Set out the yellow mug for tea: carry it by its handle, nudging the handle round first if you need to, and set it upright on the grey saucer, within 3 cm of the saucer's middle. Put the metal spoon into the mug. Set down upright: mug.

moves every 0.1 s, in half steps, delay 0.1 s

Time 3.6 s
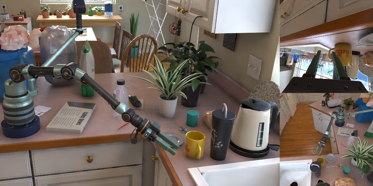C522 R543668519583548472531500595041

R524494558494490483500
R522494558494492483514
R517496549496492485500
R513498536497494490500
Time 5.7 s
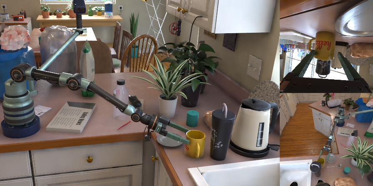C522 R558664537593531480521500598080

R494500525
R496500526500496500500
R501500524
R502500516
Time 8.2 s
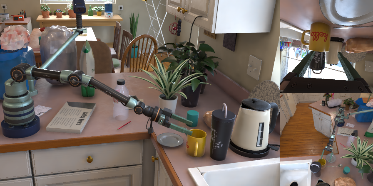C522 R561657544594530483517500598080

R493502505
hold
hold
hold
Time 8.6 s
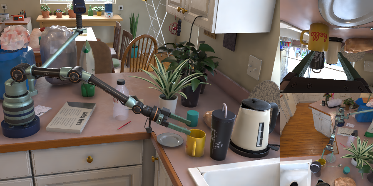C522 R560658545594530484517500599080

R495502505500500500500
R489502508
R486502512
R484502512502498502500
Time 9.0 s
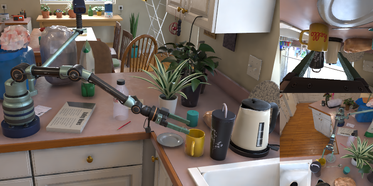C522 R558657546594530484517500599080

R486502514
R486502514
R488502514
R490502515502498500500
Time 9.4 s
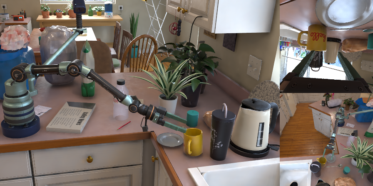C522 R555657548594531485516500599080

R494502511
hold
R499502504
hold
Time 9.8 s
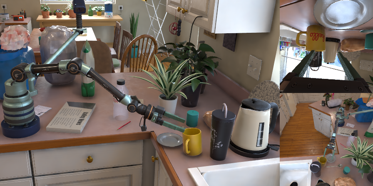C522 R554657549594531485515500599080

hold
R507502497
R511502492500502500500
R514502488
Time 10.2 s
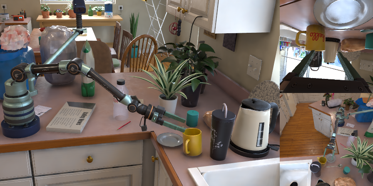C522 R555657549594531485515500599080

R518504486
R523504479502502502500
R526504473502504502500
R523502469
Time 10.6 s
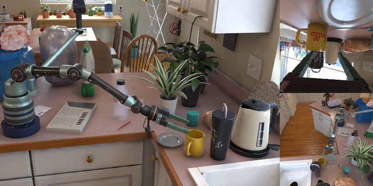C522 R560658544594531484517500599080

R516502472500504498500
R505500480
R493500491
R486500500
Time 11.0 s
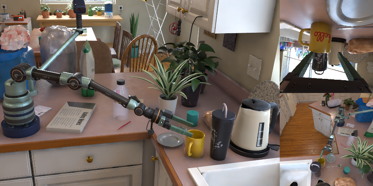C522 R561658540593531482519500598080

R483500504
R485500506
R485500508
R484500510
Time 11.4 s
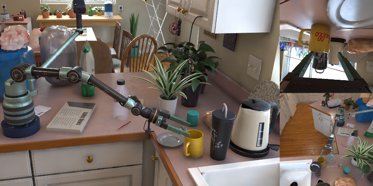C522 R558658541594530482519500598080

R486502510
R488502512502498502500
R488500512
R489494505
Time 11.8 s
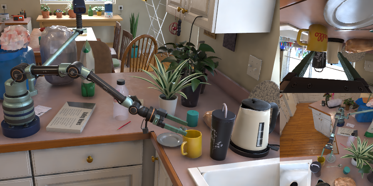C522 R555658543594531483518500598080

R487486494502502502483
R471486480503504508500
R450496467504506515464
R446512456507510519500
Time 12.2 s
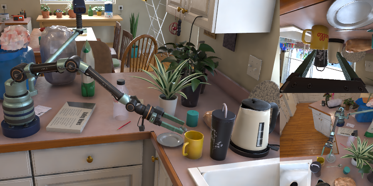C522 R549656540591537481521500598044

R447528448511512524482
R453536445511512524500
R459534448511512522496
R475526462508510515500
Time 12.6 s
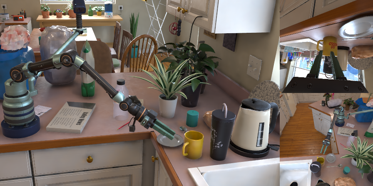C522 R539663529582552477529496596022

R491516479505504509500
R499510490
hold
hold
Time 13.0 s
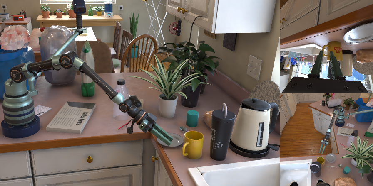C522 R538665526579556476532496595022

R500500500500500500500
R500500498500500498500
R507500491496502485500
R517500480493502475500
R532506474492502473500
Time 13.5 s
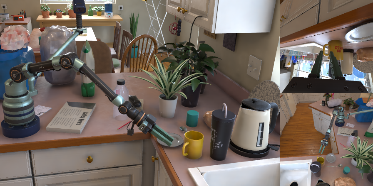C522 R539665524584548474532495595022

R546512472493502477500
R548518476496502485500
R543516482
R536514487
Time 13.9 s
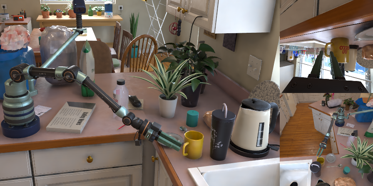C522 R549668520588537472532494594022

R530512490
R519508495
R508504497
hold
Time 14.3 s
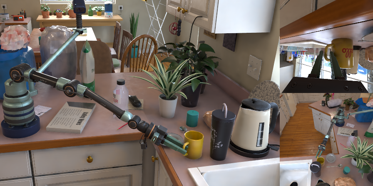C522 R553670518588537472532494594022

hold
R500498500500500500478
hold
R500500500
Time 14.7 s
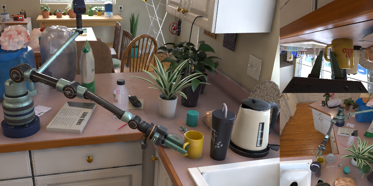C522 R553670518588537472532494594012

hold
hold
hold
R500490500
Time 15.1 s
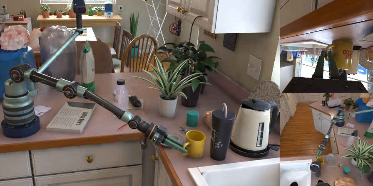C522 R553670518588537472532494594011

R500470500
R502452500
R502448500
R500460500
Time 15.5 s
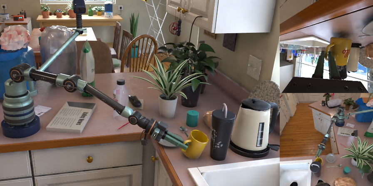C522 R553662518588538472532494594011

R500478500
hold
hold
R500498502500500498500
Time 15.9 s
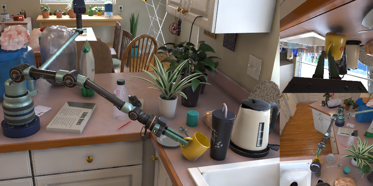C522 R553660518588538472532494594010

hold
hold
hold
R502500500
R500500502
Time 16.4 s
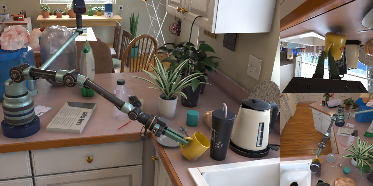C522 R553660518588538472532494594010

R487508504503500507500
R473516508506500517500
R462524511509500525500
R458528510508500527500
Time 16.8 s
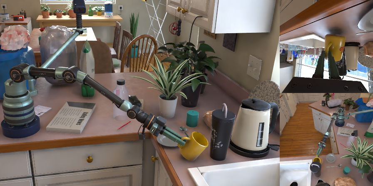C522 R549662520585546473533494594010

R456528510508498529500
R458528510508498531500
R462528509508498531500
R465530507506498529500
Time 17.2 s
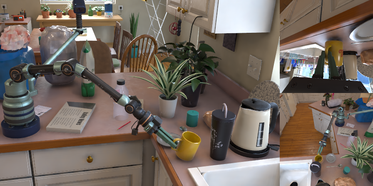C522 R541667522575562476534496594010

R475522505505498521500
R483520504502498514517
hold
R494510499501500506500
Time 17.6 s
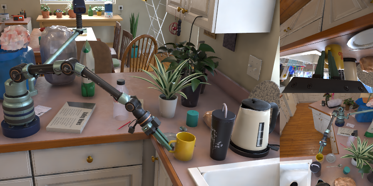C522 R537670523568570478533497594010

hold
hold
hold
hold
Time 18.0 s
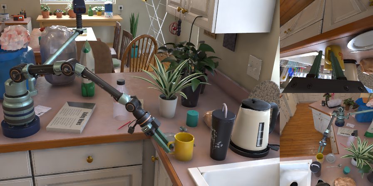C522 R537671523566572479533497594027

R506502503500498500500
R509506507500498500497
R509510509500498500500
R507508509498498500500
R505504507
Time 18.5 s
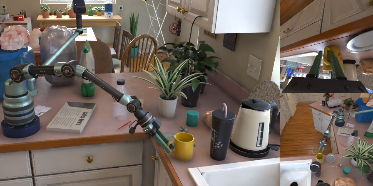C522 R538673524566572479532498595027

hold
R500500502500500500500
R500500500500500500476
hold
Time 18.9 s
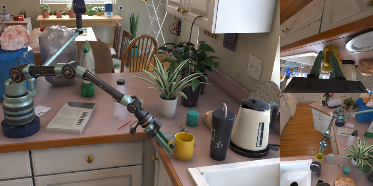C522 R538673525566572479531498595011

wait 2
R500498500
R500482500
R500462500
R502448498
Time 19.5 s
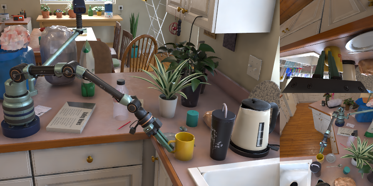C522 R538672525566572480531498595010

R500452500
R502468500
R502486502
hold
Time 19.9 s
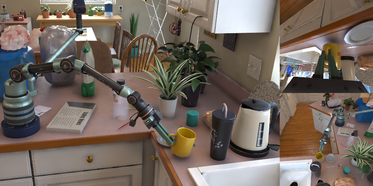C522 R538664524566572480531498595010

hold
hold
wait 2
R504498501
R504498503500500498500
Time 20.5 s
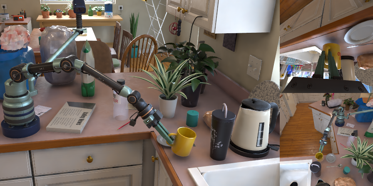C522 R538663524566572480531498595010

R502498502
hold
hold
R499488506
R496480512499498496500
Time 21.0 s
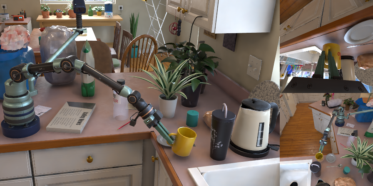C522 R539663525566572480531498595010

R495478523499496494500
R491484533499496496500
R485490548499492496500
R481496564499490494500
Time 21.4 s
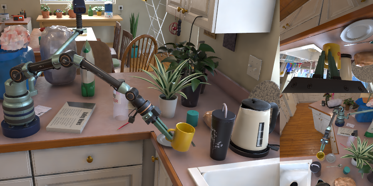C522 R537659530569570481529498596010

R478500572499490494500
R480500572499490494500
R481500566499490494500
R484500558499490496500
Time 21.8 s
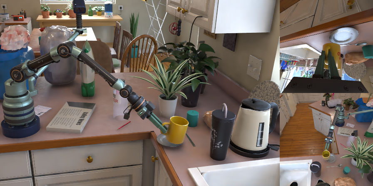C522 R532659544573567485521498598010

R488502545
R489502533500496498500
R495500520
hold
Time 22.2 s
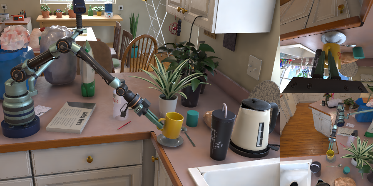C522 R530660552574566488517499598010

hold
hold
R500514502499500494500
R498530502498498488500
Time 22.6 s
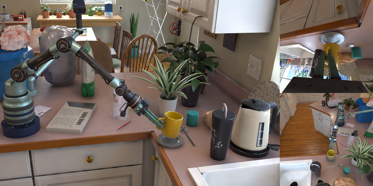C522 R530661553576564488517498599010

R495542503496498483500
R497540504496498483500
R497536504498500488500
R497526504499500494519
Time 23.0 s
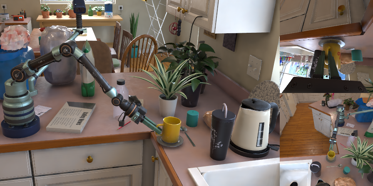C522 R529669553582557487516499599010

R500514502
hold
R498506500
R498502500500500500500
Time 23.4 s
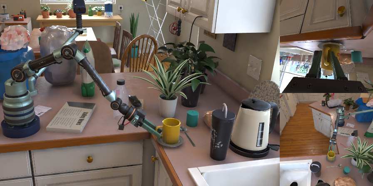C522 R529671554583555487516499599029

hold
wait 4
R500500498
hold
hold
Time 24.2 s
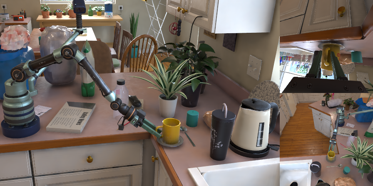C522 R529671554583555487516499599029

hold
R479490503
R462478509498498500497
R453470522494494499500
R456474540490488499500
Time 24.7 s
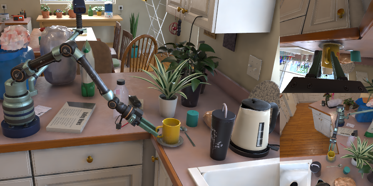C522 R524669554583555487515500599029

R482492568482478497489
R517512591474468496483
R550522592468464496500
R570520579467466493500
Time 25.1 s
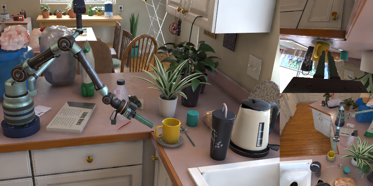C522 R522668569586551495497515599008

R589518557467472491500
R598516536471478492492
R596512522475484492500
R589510515477486493500
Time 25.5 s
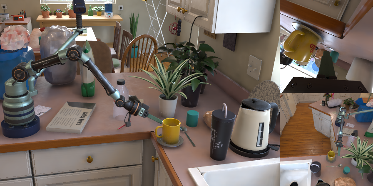C522 R541672580589546500480537591000

R575510511481490493500
R562510507487492494500
R546510504493496495500
R534512501
